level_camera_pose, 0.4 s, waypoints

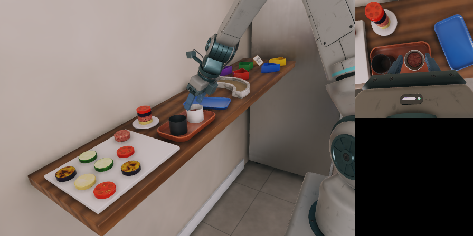R 23 342 838, -39 86 32, 64 1 77, 60. Camera 414, -4 43 90, 100 10 0
R506586459461586532564501577060

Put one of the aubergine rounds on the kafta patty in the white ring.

R503582456461586531563500578064
